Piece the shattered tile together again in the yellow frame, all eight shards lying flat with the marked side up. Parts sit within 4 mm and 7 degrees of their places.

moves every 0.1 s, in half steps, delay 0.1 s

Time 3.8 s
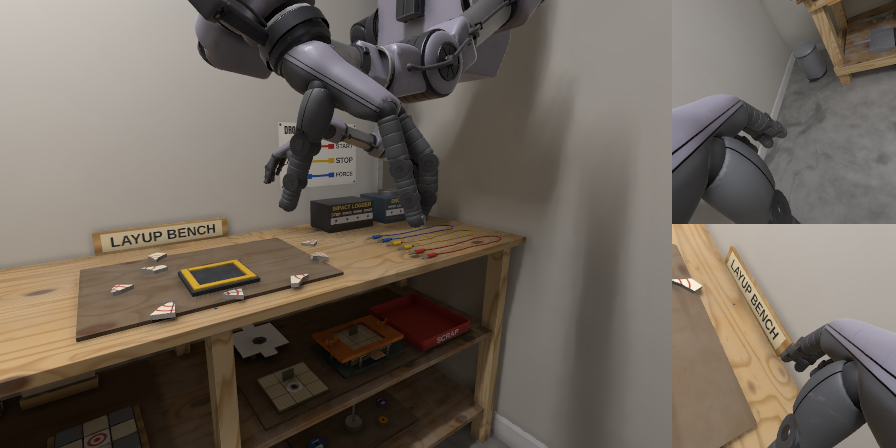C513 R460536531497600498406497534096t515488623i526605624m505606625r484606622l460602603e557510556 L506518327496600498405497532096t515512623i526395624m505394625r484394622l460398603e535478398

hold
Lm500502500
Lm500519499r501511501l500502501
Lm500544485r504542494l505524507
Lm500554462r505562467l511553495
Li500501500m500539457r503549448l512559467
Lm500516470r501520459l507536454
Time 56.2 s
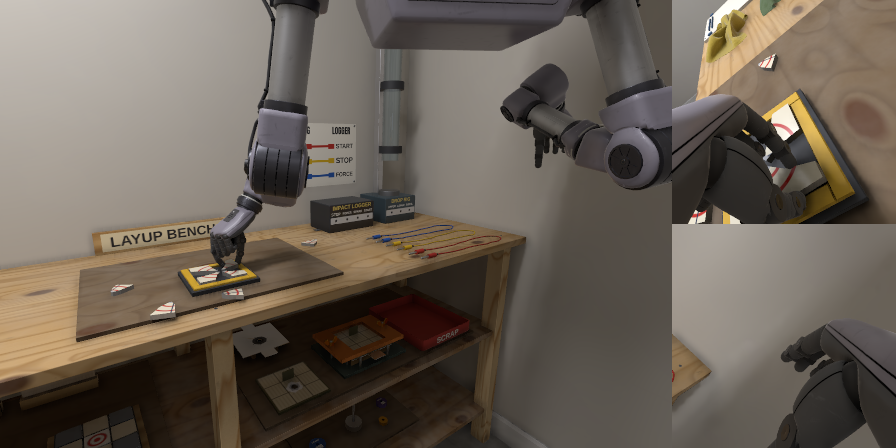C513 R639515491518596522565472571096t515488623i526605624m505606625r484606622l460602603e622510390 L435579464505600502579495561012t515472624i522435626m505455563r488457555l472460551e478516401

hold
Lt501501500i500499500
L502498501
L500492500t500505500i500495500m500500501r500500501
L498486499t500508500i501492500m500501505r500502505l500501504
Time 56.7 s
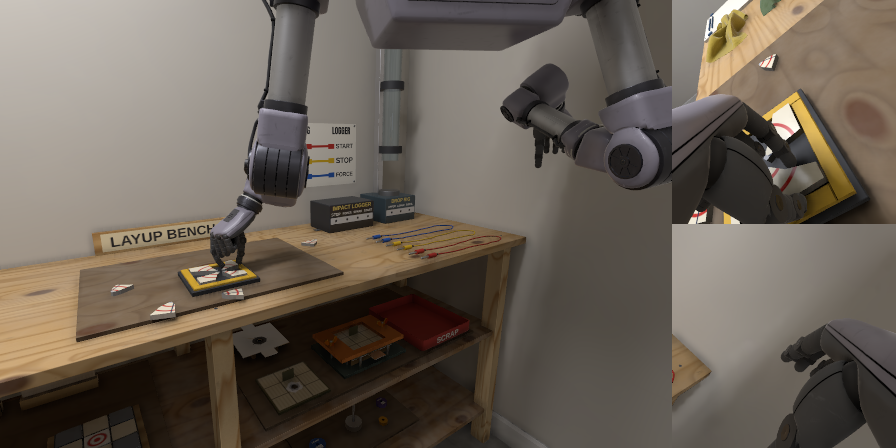C513 R639515491518596522565472571096t515488623i526605624m505606625r484606622l460602603e622510390 L435578464505600502579495561014t516474625i522433626m505455563r488457555l472460551e478516401

L489480494500494500500t500510500i501490500m500500506r500501505l501503505
L477478486500486500500t500509500i501491500m500500506r500501505l501502506
L457480476497476501500m500500506r500501505l500501504
L439486466497466501500m500501505r500501505l500500503
L430494461499464502500r500501504l500500502
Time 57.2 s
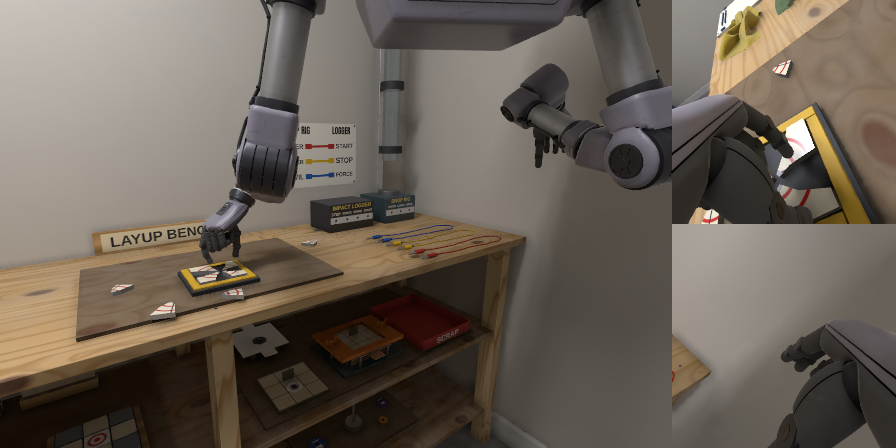C513 R639515491518596522565472571096t515488623i526605624m505606625r484606622l460602603e622510390 L428573459504600502570496571033t515486625i523421626m505456572r489459563l473462558e468514399

L427498458497464501500
L425498458497462503500
L425498459497464503500
L425500458497464501500
L427500458497464501500
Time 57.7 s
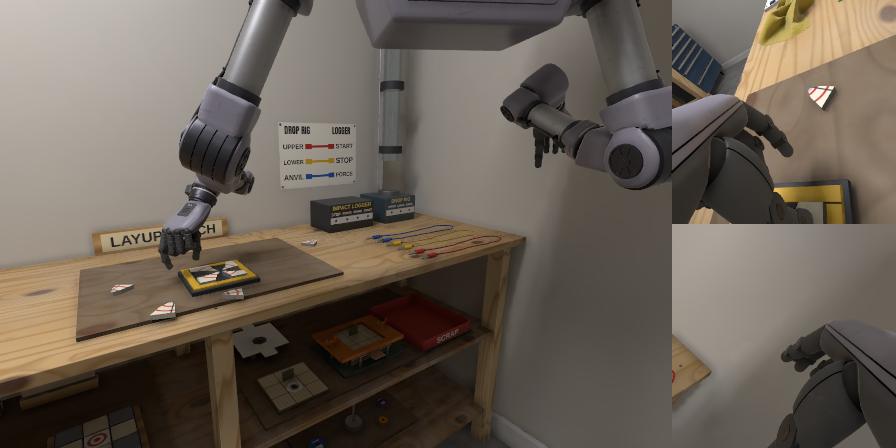C513 R639515491518596522565472571096t515488623i526605624m505606625r484606622l460602603e622510390 L407573448501600501541499591033t515487625i523420626m505457574r489460566l473462559e448505398

L425500458497462501500
L429502461497464501500
L430506461497464501500
L437508466497466501500
L452508474498476499500
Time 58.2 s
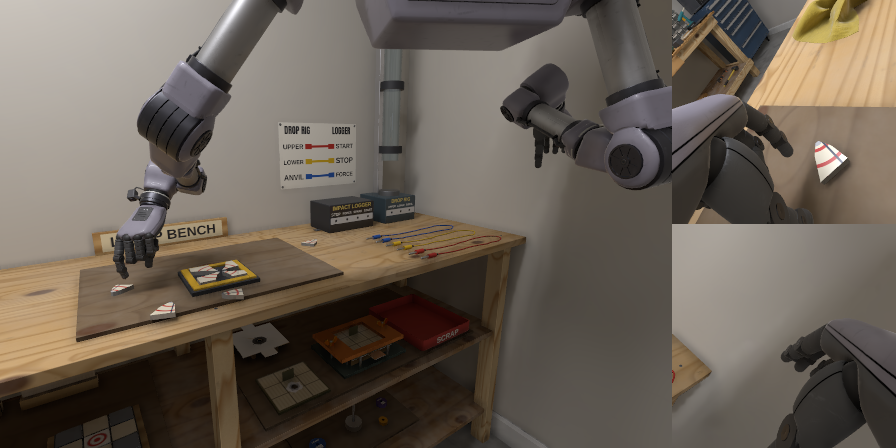C513 R639515491518596522565472571096t515488623i526605624m505606625r484606622l460602603e622510390 L388574437500600499507501600033t515487625i523420626m505457574r489460566l473462559e435497403

L471506485498486499500
L488504492
L496500499499498502500
L500500500
hold
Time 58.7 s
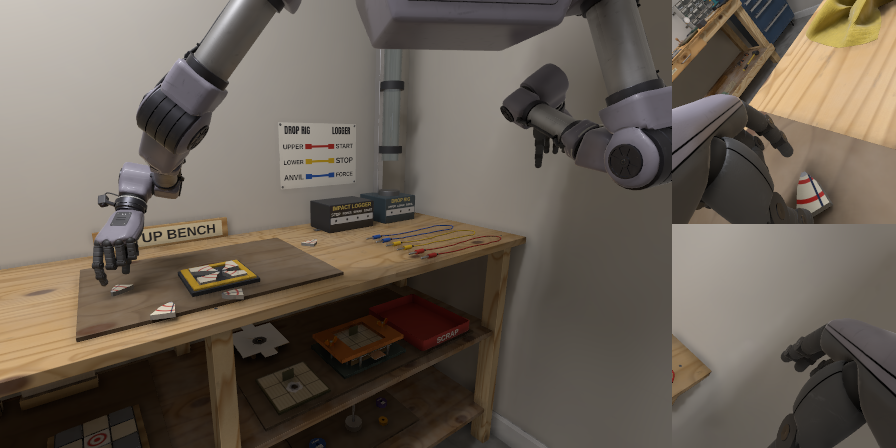C513 R639515491518596522565472571096t515488623i526605624m505606625r484606622l460602603e622510390 L382575434500600498496502600033t515487625i523420626m505457574r489460566l473462559e434496406

L500502500
L500510500
L502520501
L504526501500498500500
L502528501
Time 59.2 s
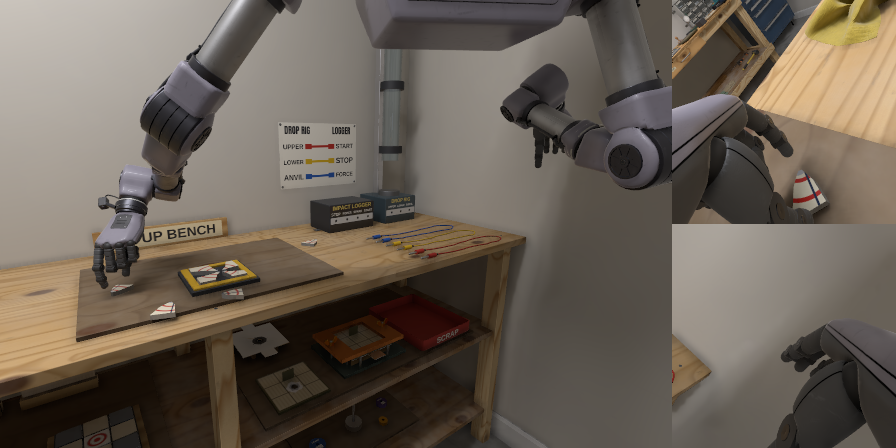C513 R639515491518596522565472571096t515488623i526605624m505606625r484606622l460602603e622511390 L382578433500600498496502600033t515487625i523420626m505457574r489460566l473462559e436497410

L500522500
L500516500
hold
hold
L500500500
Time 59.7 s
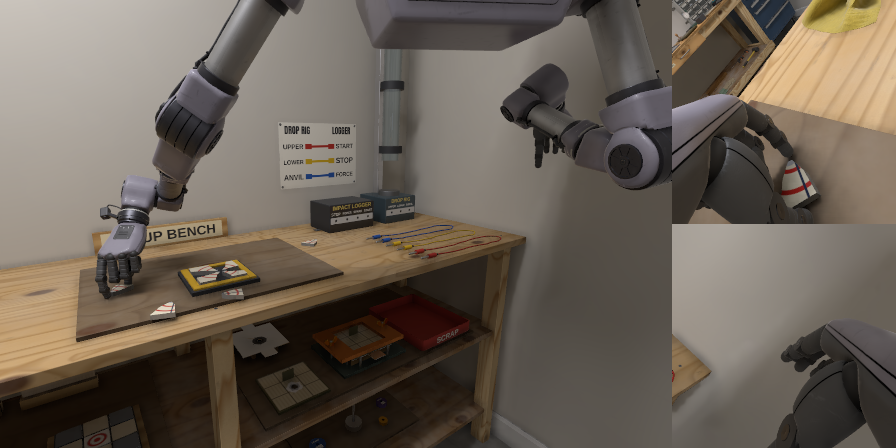C513 R639515491518596522565472571096t515488623i526605624m505606625r484606622l460602603e622510390 L382582434500600498496502600033t515487625i523420626m505457574r489460566l473462559e438498413

hold
Lt500498500i500503500
Lt500495500i500506500
hold
Lt500495500i500506500
Lt500496500i500507500
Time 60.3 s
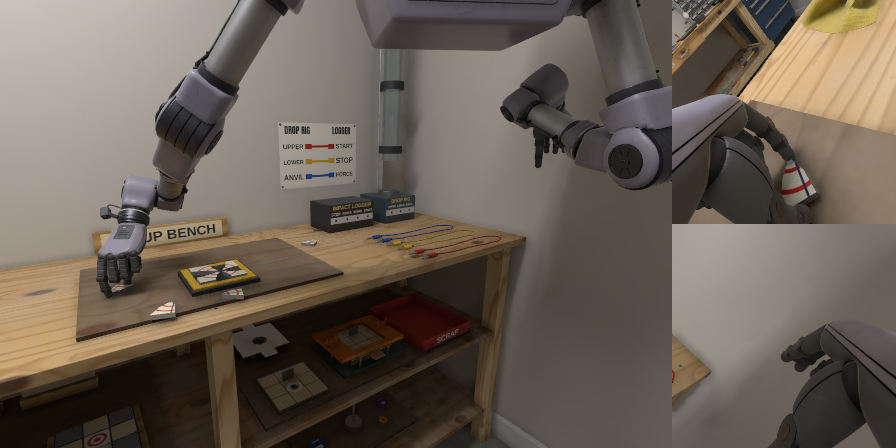C513 R639515491518596522565472571096t515488623i526605624m505606625r484606622l460602603e622510390 L382582434500600498496502600025t515482625i523427626m505457574r489460566l473462559e438498413

Lt500496500i500507500
Lt500498499i500504499
Lt500493499i499507498m500500499r500500499l500500499
Lt501488498i499510497m500500497r500500497l500500497
Lt501487498i499511497
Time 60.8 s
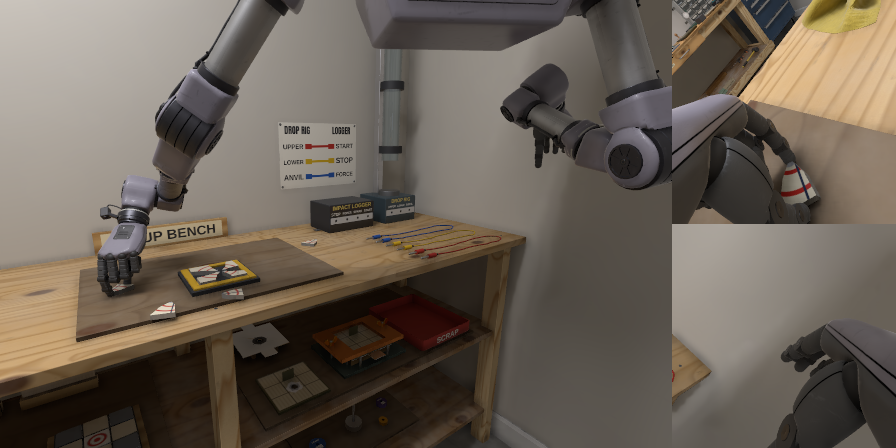C513 R639515491518596522565472571096t515488623i526605624m505606625r484606622l460602603e622510390 L382582434500600498496502600023t514481624i522430626m505457573r489460565l473462558e438498413

L500498500t502486498i499512497m500500497r500500497l500500498
L498488499m500500497r500500497l500500498
L500476500m500500497l500500498
L506462502500504500500t503487498m500500497r500500497l500500498
L517456507500510500500
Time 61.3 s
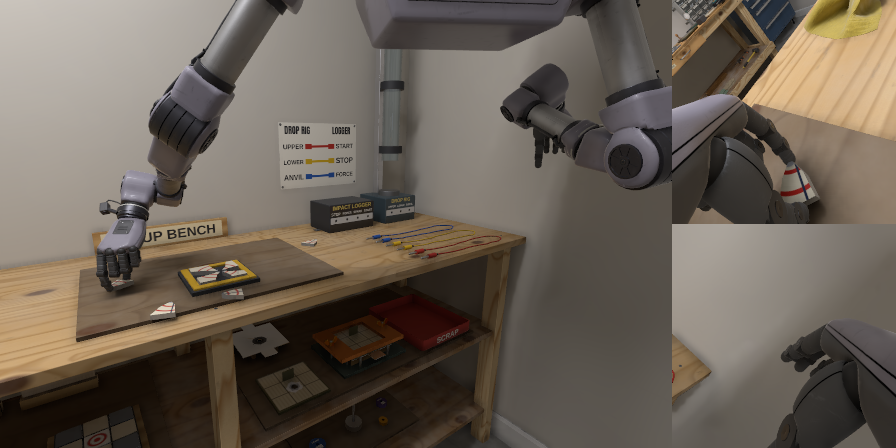C513 R639515491518596522565472571096t515488623i526605624m505606625r484606622l460602603e622510390 L383577434499600498497502600022t514481624i522431626m505457568r489460560l473462554e436497408

L538464514498522499500m500500497r500499497l500499498
L559478521499532497500
L573490527501536498500
L576498530500538500500m500499498r500499498l500499498
L578502531500538500500
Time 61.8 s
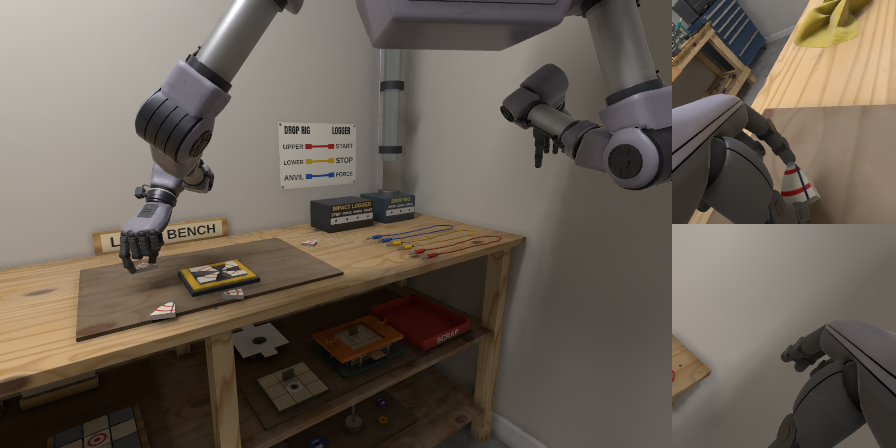C513 R639515491518596522565472571096t515488623i526605624m505606625r484606622l460602603e622511390 L398571440499600497526503597022t515481625i522431626m505456564r488459557l473461552e442501396

L580502532500536500500
L578502531500538500500
L581502530500538500500
L581502530500538500500
L578502531500538500500
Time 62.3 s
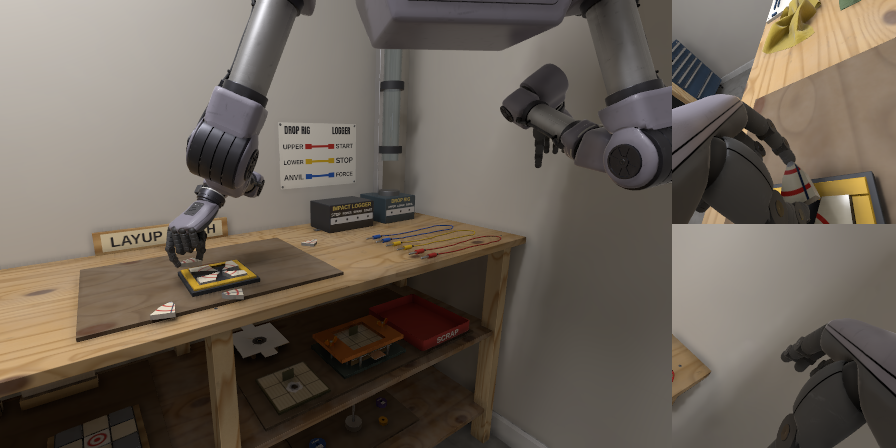C513 R639515491518596522565472571096t515488623i526605624m505606625r484606622l460602603e622511390 L420572448498600498558503581023t515481625i522431626m505456563r488458556l472461551e462511394

L578504531500538500500
L576506530500536500500
L563512526500532500500
L545516518502524501500
L527514508502514501500
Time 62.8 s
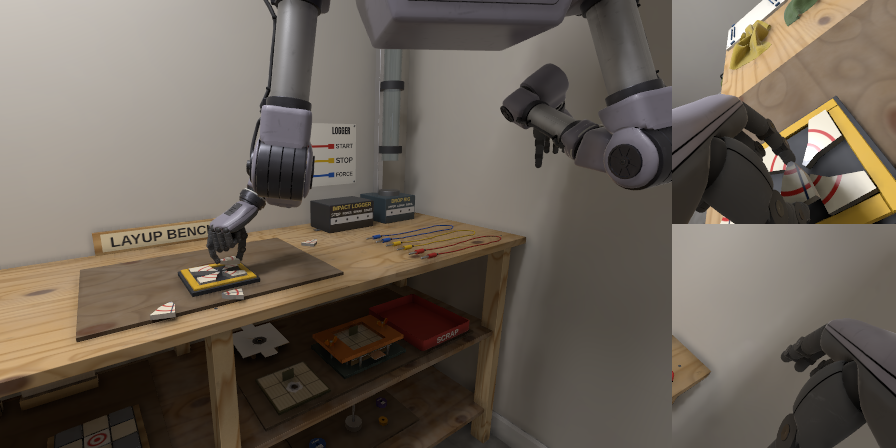C513 R639515491518596522565472571096t515488623i526605624m505606625r484606622l460602603e622511390 L438574456497600499581503559023t515481625i522431626m505456563r488458556l472461551e484516394

L510512503500506500500
hold
hold
hold
hold
L501504498501496498500
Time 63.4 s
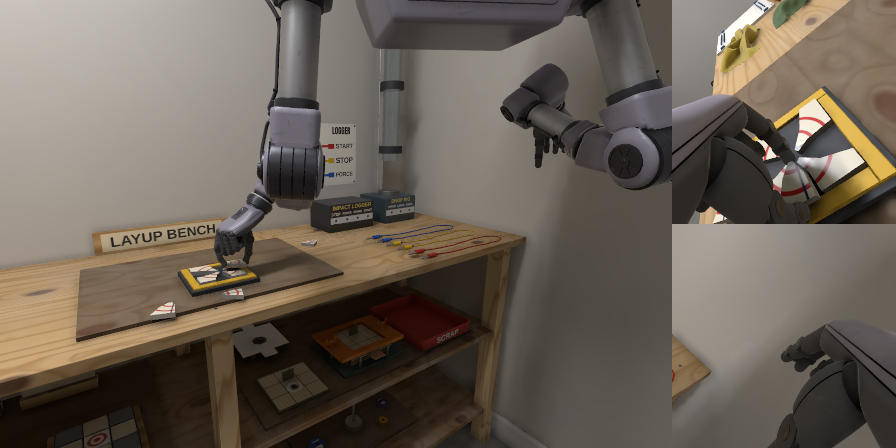C513 R639515491518596522565472571096t515488623i526605624m505606625r484606622l460602603e622510390 L440576456497600499582503557023t515481625i522431626m505456563r488458556l472461551e485516394

L501508498501492496500
L501508498498494499500
L500506500496498505500
L498506499499500504500
L492504498501500498500
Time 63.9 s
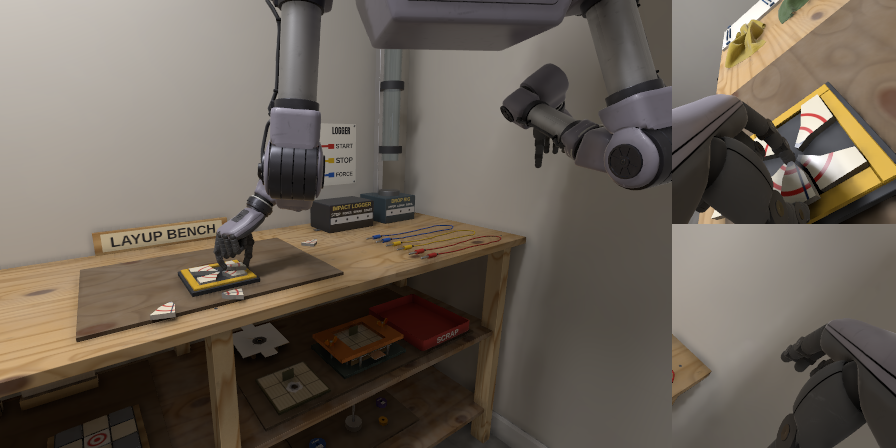C513 R640515491518596522565472571096t515488623i526605624m505606625r484606622l460602603e622510390 L440577456497600498580504560023t515481625i522431626m505456563r488458556l472461551e485516395

L489502494501500496500
L491504495502500494500
L497504497
L500502500
L500502500
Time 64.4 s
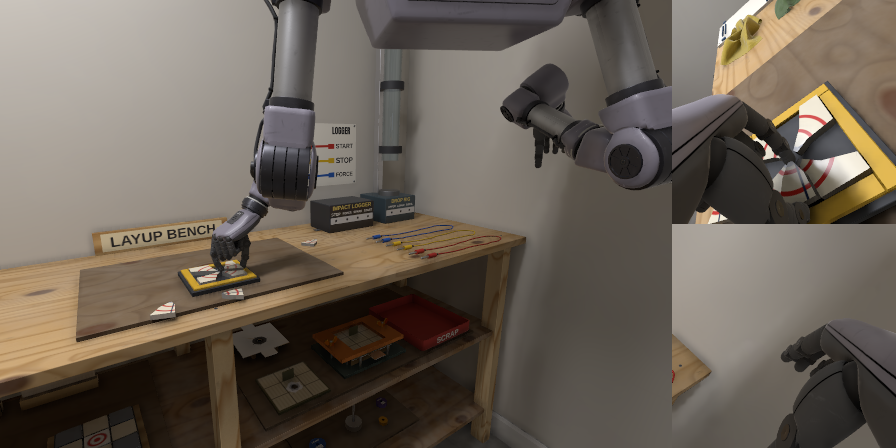C513 R639515491518596522565472571096t515488623i526605624m505606625r484606622l460602603e622510390 L438578455500600498580501560023t515481625i522431626m505456563r488458556l472461551e483516394

hold
L500500500
hold
Lt502490498i499509498r500499500l500499500
Lt501497500i500503500
L498500499t500501500i500499500r500501500l500501500
Lr500501500l500501500
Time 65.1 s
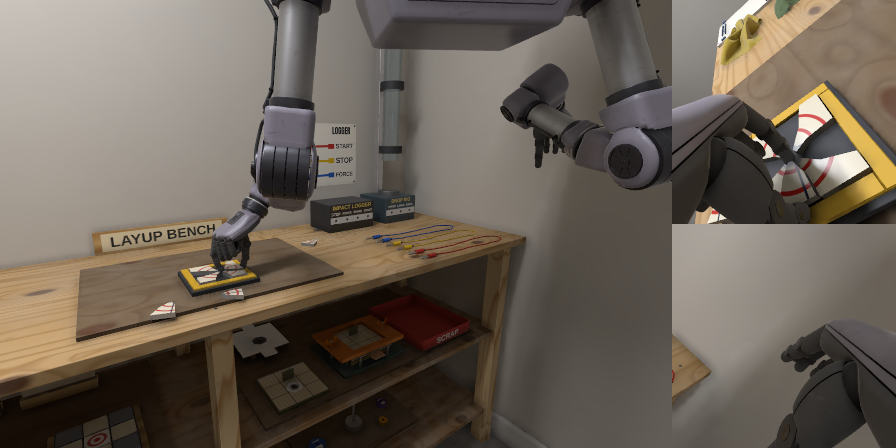C513 R639515491518596522565472571096t515488623i526605624m505606625r484606622l460602603e622510390 L438578455500600498580501560024t515482625i523430626m505456563r488457556l472460551e482516394

L500500500t500501500
Li500499500
Lt500501500i500498500
L500494500t500501500
L501486496t500501500i500498500
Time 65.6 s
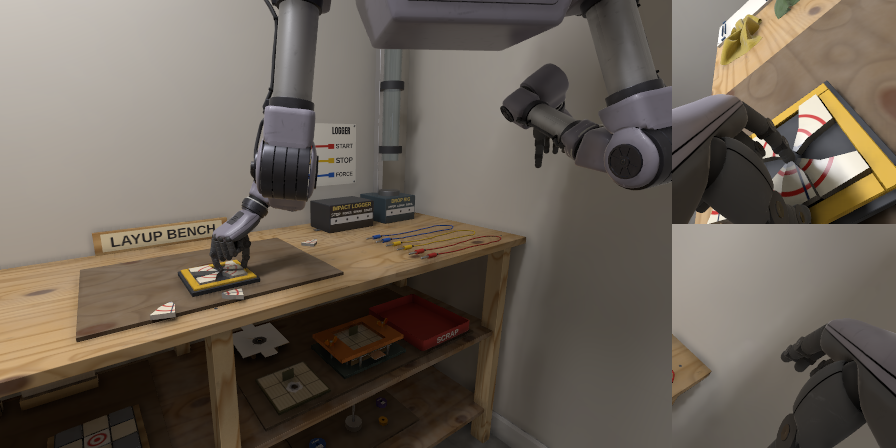C513 R639515491518596522565472571096t515488623i526605624m505606625r484606622l460602603e622511390 L438578455500600498580501560026t515483625i523428626m505456563r488458556l472461551e482516394

L505480485500504500500t500499500i500498500m500501504r500501503l500501503
L508478469501510503500t500498500i500499500m500500506r500501505l500501504
L517484440501516503500m500500506r500501505l500501505
L524494417500520500500t500498500m500500506r500501506l500501505
L527502408499522502500m500500505r500501505l500501504
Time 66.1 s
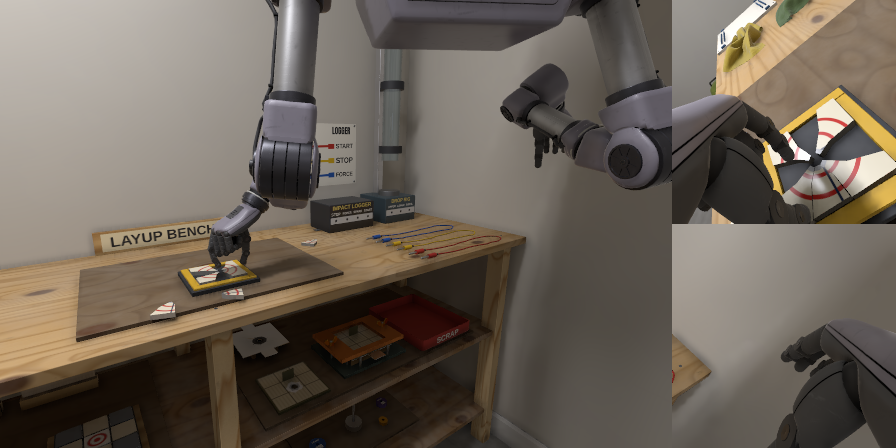C513 R639515491518596522565472571096t515488623i526605624m505606625r484606622l460602603e622511390 L441573445499600499585502553026t515482625i523426626m505456570r489460561l473462556e486513378

L523508413501522503500r500500504
L519510433502516501500
L511506459500510500500m500500501l500500501
L505502485
hold
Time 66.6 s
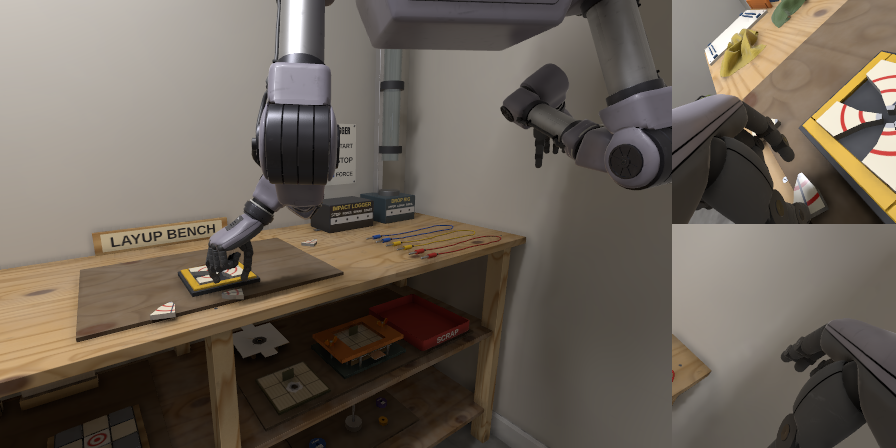C513 R639515491518596522565472571096t515488623i526605624m505606625r484606622l460602603e622510390 L446575427497600500592502539025t515481625i523426626m505456574r489460566l473463559e491505361

hold
hold
L500510500t500503500i500497500
L500522500t500506500i500494500
L500526500t500506500i500494500
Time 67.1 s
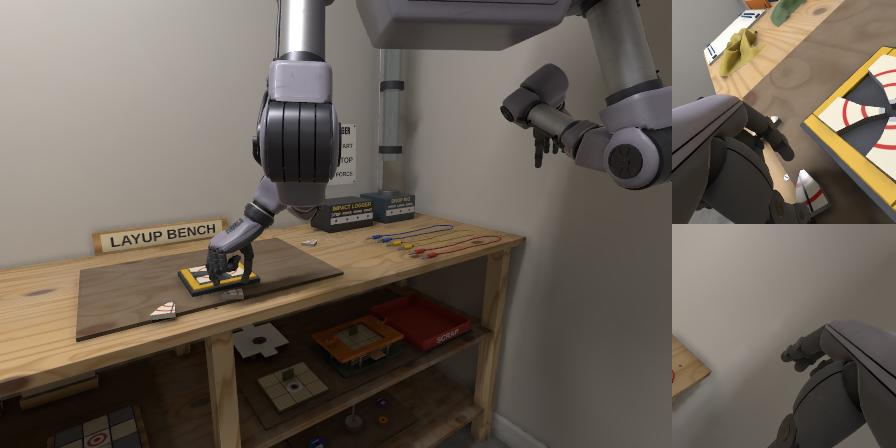C513 R639515491518596522565472571096t515488623i526605624m505606625r484606622l460602603e622510390 L446577427498600500592502539029t515484625i523423626m505456574r489460566l473463560e491506362

L500528500
L500522500
L500514500
L500508500
hold
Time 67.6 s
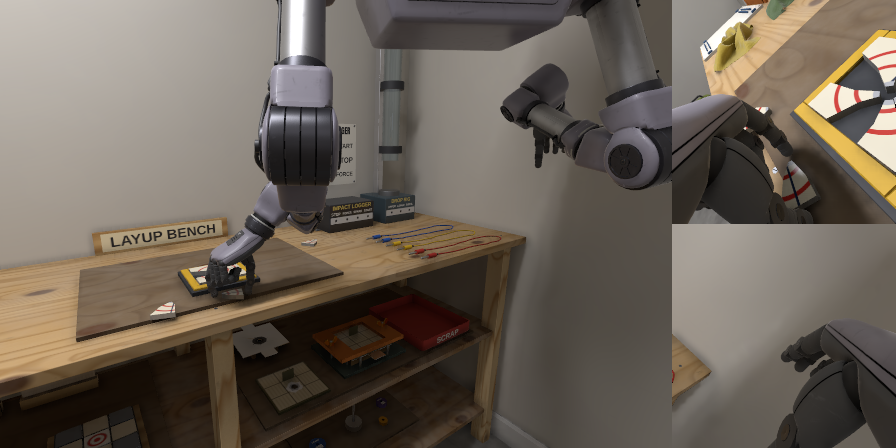C513 R639515491518596522565472571096t515488623i526605624m505606625r484606622l460602603e622510390 L446583427498600499592502539034t515487625i524420626m505456574r489460566l473463560e491507364

hold
Lt501497500i500502500
Lt501493500i500505500
Lt500494500
Lt500495500i500505500
Lt500496500i500506500
Lt500496500i499506500
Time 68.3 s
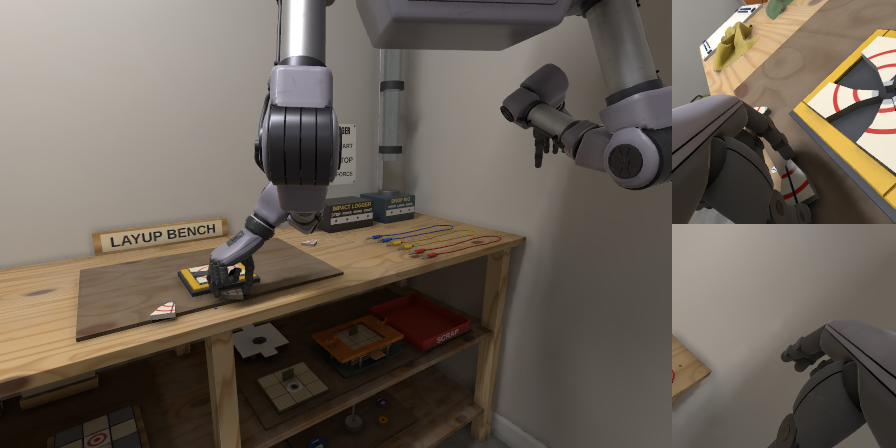C513 R639515491518596522565472571096t515488623i526605624m505606625r484606622l460602603e622510390 L446582427498600500592502539026t515482625i523425626m505456574r489460566l473463560e491507364

Lt500499499i500502499
Lt501494499i500505499m500500499r500500499l500500499
Lt501489498i499509498m500500497r500500497l500500498
Lt501487498i499511498l500500497
L500498500t501488498m500500497r500500497
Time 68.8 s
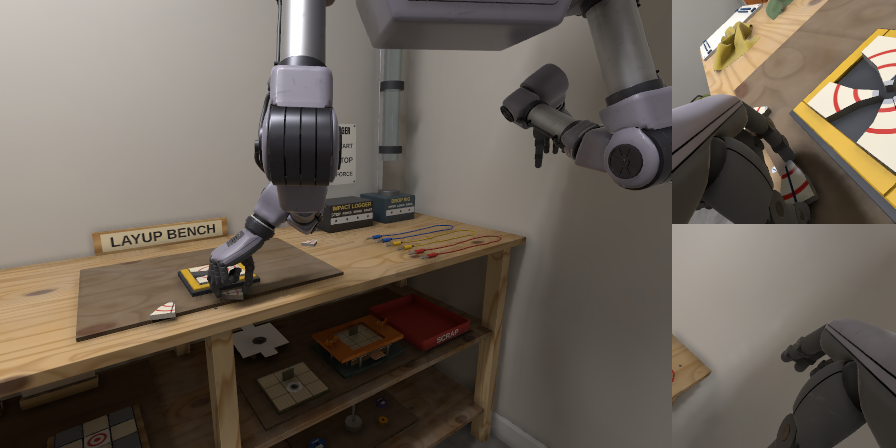C513 R639515491518596522565472571096t515488623i526605624m505606625r484606622l460602603e622511390 L446583427498600500592502539023t515480624i523428626m505456572r489460564l473463558e491507364

L500490500i499512497m500500497r500500497l500500498
L496480505m500500497l500500498
L483470528500506500500m500500497r500500497l500500498
L465466556501512498500
L453474577503522499500t502488498m500500497r500499497l500499498
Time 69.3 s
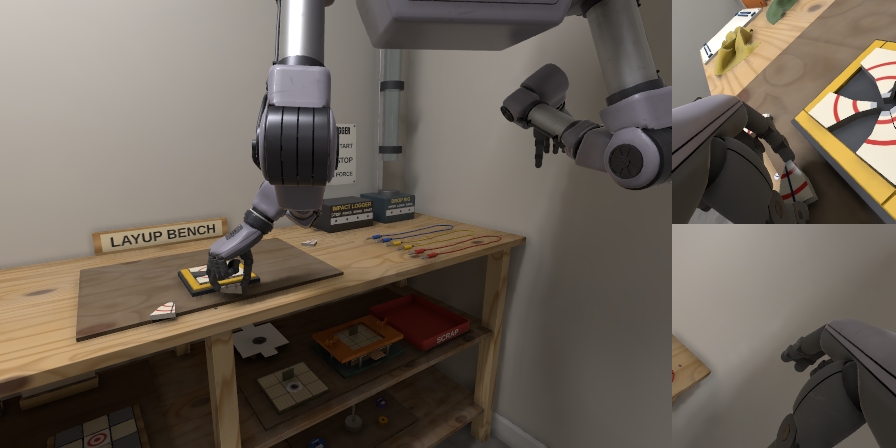C513 R639515491518596522565472571096t515488623i526605624m505606625r484606622l460602603e622510390 L443578431498600500593502536023t514480624i523428625m505456568r489460559l473463555e487508366

L449484582503532499500
L468492549503546499500m500500497r500499498l500499498
L489496515502562501500
L501502496499576502500
L501500498499588502500t503488498m500499499r500498499l500499499
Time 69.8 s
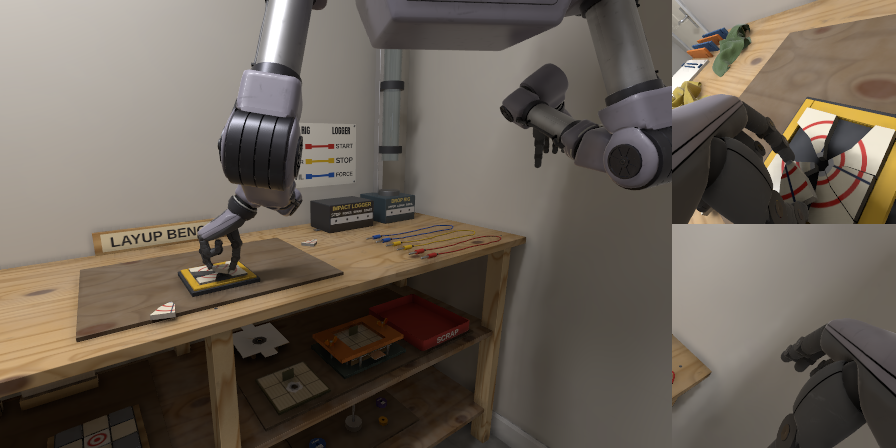C513 R639515491518596522565472571096t515488623i526605624m505606625r484606622l460602603e622510390 L435574445499600501600501493023t514480624i523428625m505456564r488459556l473462552e477505363

L501498498501592503500
L501500496502590501500
L503500497500576500500
L501498498500556500500
L503500499502532501500
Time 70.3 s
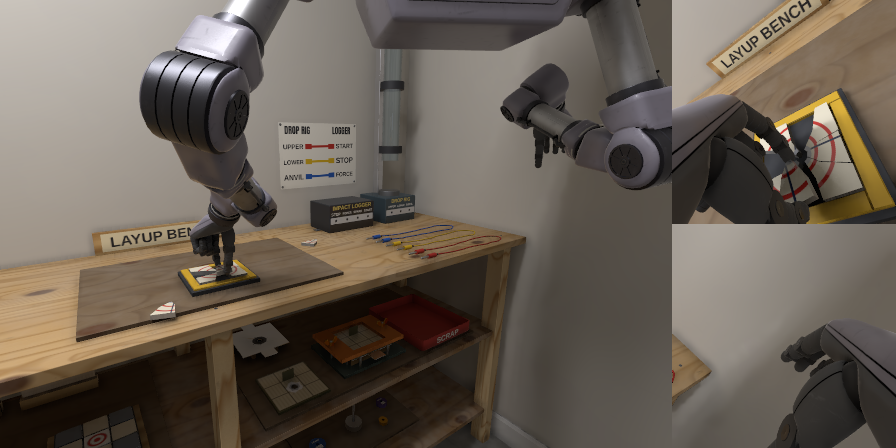C513 R639515491518596522565472571096t515488623i526605624m505606625r484606622l460602603e622510390 L435574445498600501566502425024t515480624i523428625m505455563r488457556l472461551e460492352

L501500498
hold
hold
hold
L500504500498498499500
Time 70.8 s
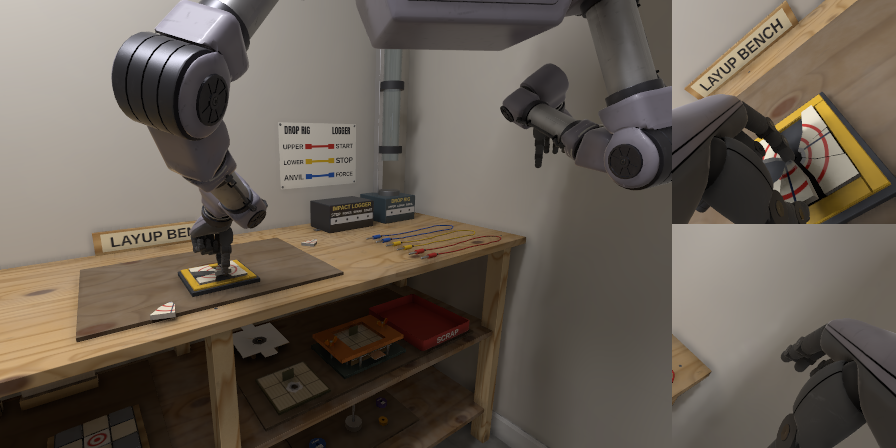C513 R639515491518596522565472571096t515488623i526605624m505606625r484606622l460602603e622510390 L435574445498600502558503419024t515480624i523428625m505455563r488457556l472461551e459491351

L500510500498496499500
L502512501500496500500
L501512498500496500500
L501510498504498501500
L499506502505500504500
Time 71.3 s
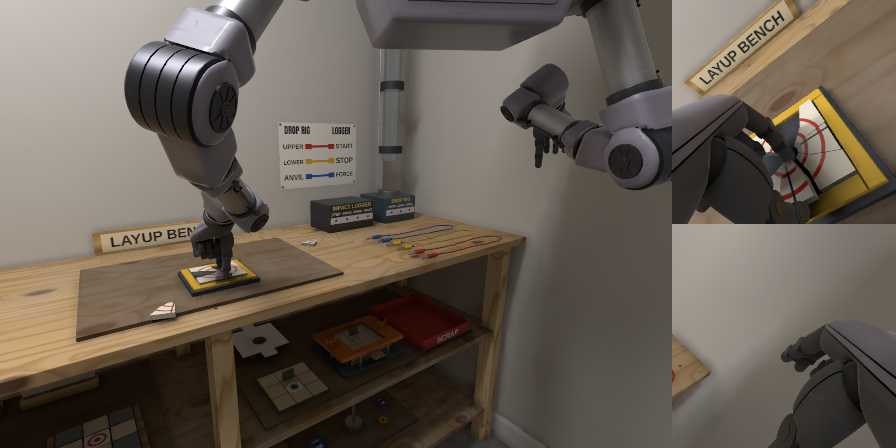C513 R639515491518596522565472571096t515488623i526605624m505606625r484606622l460602603e622511390 L435577445498600503561503421024t515480624i523428625m505455563r488457556l472461551e462493352

L499504504502500501500
L498502508499500497500
L495502509496500499500
L498502508496500499500
hold
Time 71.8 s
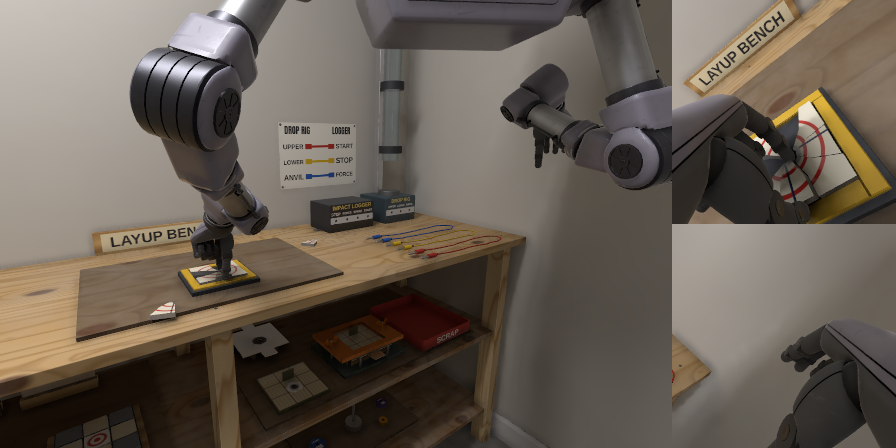C513 R639515491518596522565472571096t515488623i526605624m505606625r484606622l460602603e622511390 L435578446499600502561502421024t515480624i523428625m505455563r488457556l472461551e462494354

hold
L498500499
hold
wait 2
Lt501493499i500507499l500499500
L499500502t500499500i500501500l500499500
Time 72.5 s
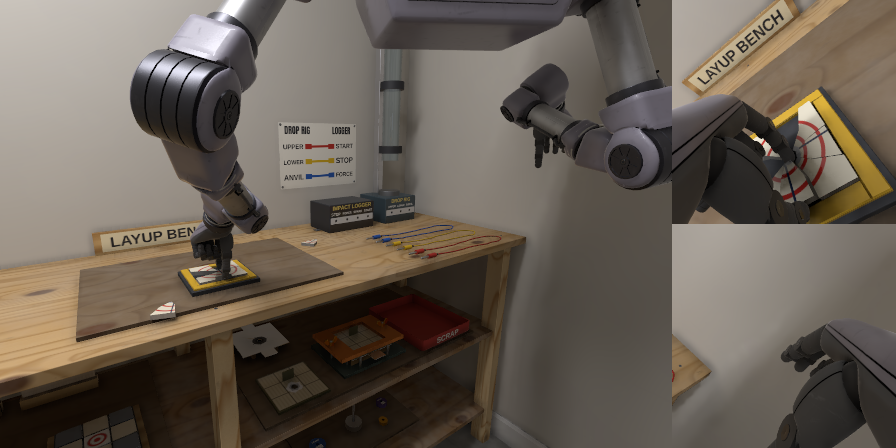C513 R639515491518596522565472571096t515488623i526605624m505606625r484606622l460602603e622510390 L434578446499600501561502421024t515480624i523428625m505455563r488457556l472461551e462494354

Lt500501500i500499500l500501500
L500500500l500501500
L501500498t500501500
Li500499500
L502494501t500502500
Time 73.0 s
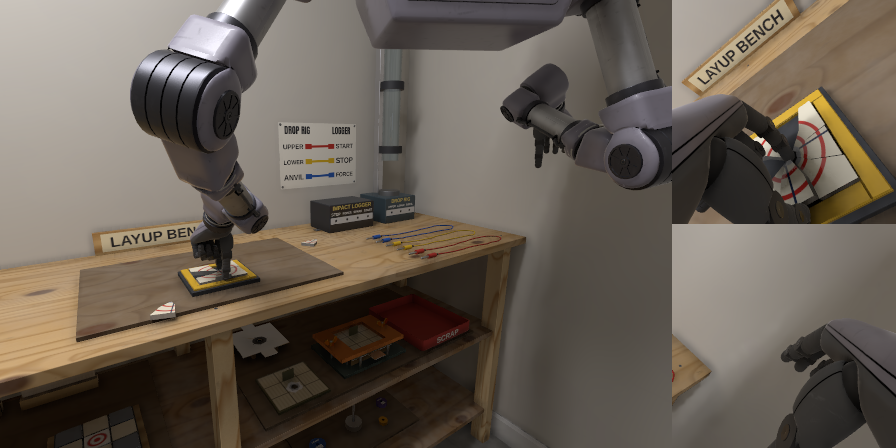C513 R639515491518596522565472571096t515488623i526605624m505606625r484606622l460602603e622510390 L434578446499600501561502421027t515483624i523426625m505455563r488457556l472461551e462494354

L501486503t500501500i500499500
L507482511500506500500i500499500m500501504r500502504l500501503
L517480524500512500500i500499500m500500506r500501505l500501505
L532482550500518500500i500499500m500500506r500501505l500501505
L545488571500522500500m500500506r500501505l500501505
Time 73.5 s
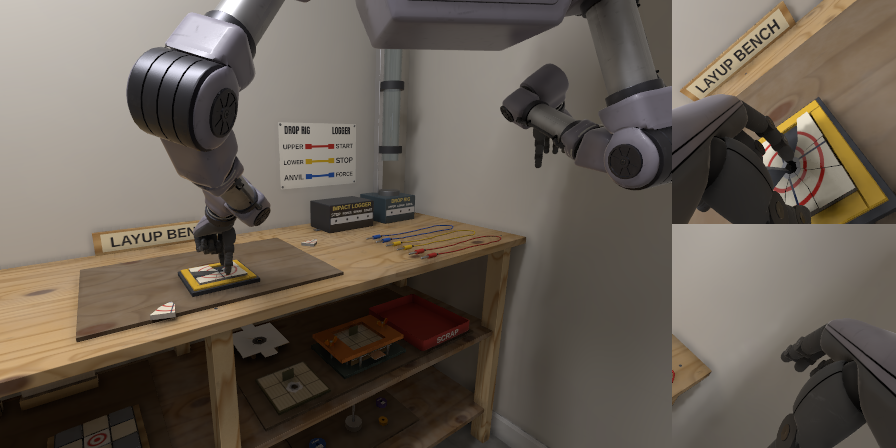C513 R639515491518596522565472571096t515488623i526605624m505606625r484606622l460602603e622511390 L437574450499600501556502417028t514484624i523425626m505456568r488458560l473462555e463496356

L551494579500526500500m500501505r500501505
L553498584500528500500r500501504l500500502
L555498586500528500500
L556498587500528500500m500500501
L556500583500526500500
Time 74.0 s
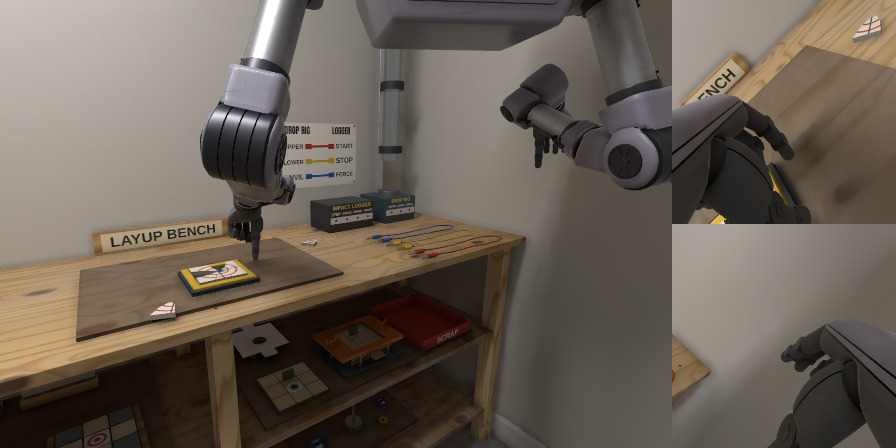C513 R639515491518596522565472571096t515488623i526605624m505606625r484606622l460602603e622511390 L452573473499600502533502406028t514484624i523424626m505457574r489460566l473462559e478510374

L553500584500526500500
L555500586500528500500
L555500586500528500500
L555500585501526498500
L555498585501526498500
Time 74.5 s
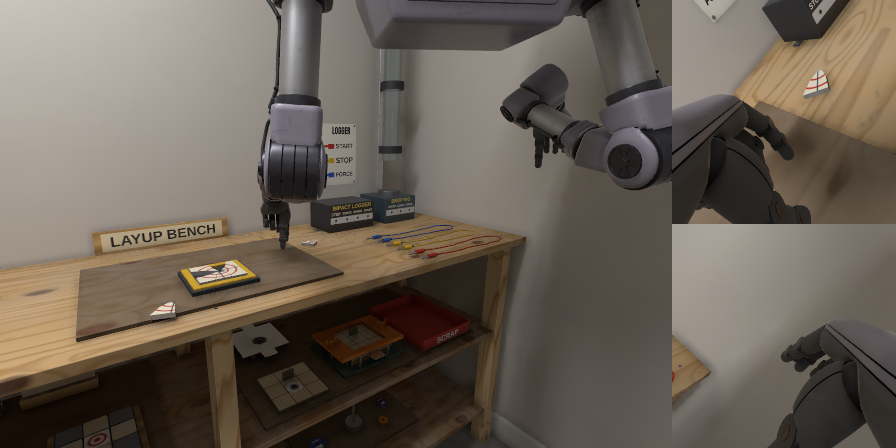C513 R639515491518596522565472571096t515488623i526605624m505606625r484606622l460602603e622511390 L467573497499600502508502400028t514484624i523424626m505457574r489460566l473462559e489517397

L555498585500528500500
L555500585500528500500
L553500584500526500500
L553498584500526500500
L551498579501526498500
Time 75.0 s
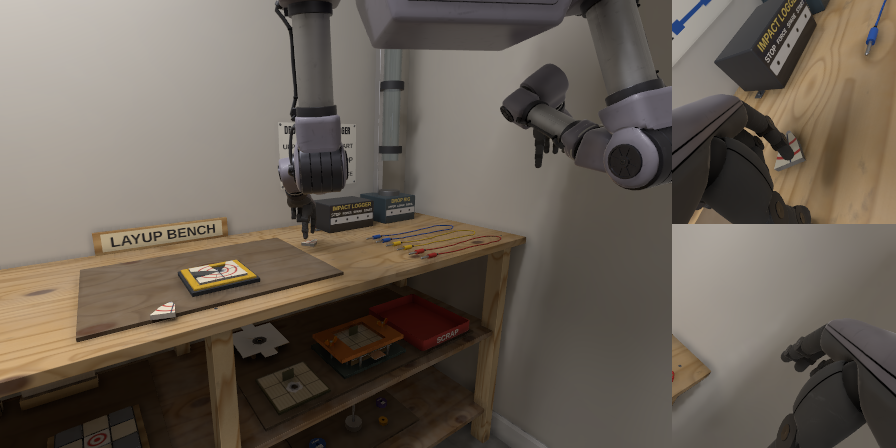C513 R639515491518596522565472571096t515488623i526605624m505606625r484606622l460602603e622511390 L482573521500600501482501402028t514484624i523424626m505457574r489460566l473462559e496515421

L548498574501524498500
L534500553500518500500
L519500531500510500500
L508500513500504500500
hold
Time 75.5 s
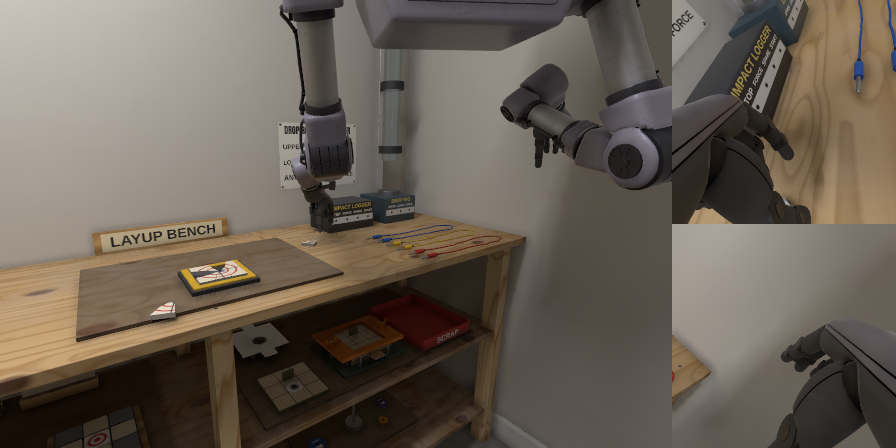C513 R639515491518596522565472571096t515488623i526605624m505606625r484606622l460602603e622510390 L492573535501600501466501406028t514484624i523424626m505457574r489460566l473462559e498511436

hold
hold
B501504500
B502515500
B503527500
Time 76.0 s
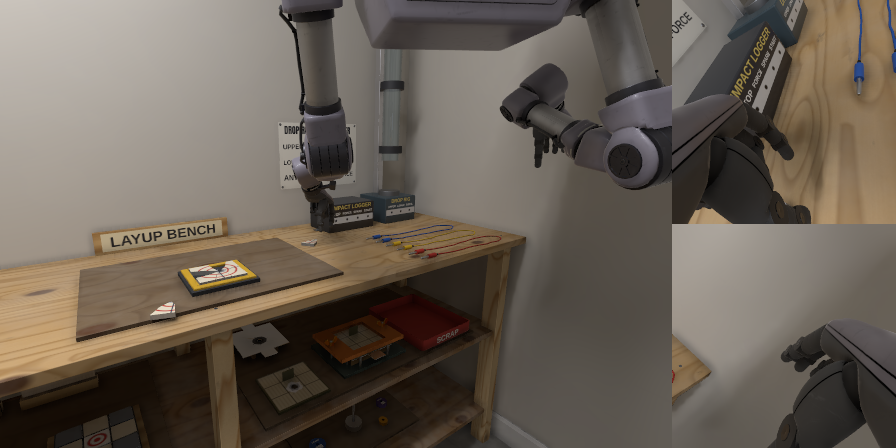C513 R637515492518596522565472571096t515488623i526605624m505606625r484606622l460602603e620510390 L490573536501600501466501406028t514484624i523424626m505457574r489460566l473462559e495511436

B503530500
B502522500
hold
hold
hold
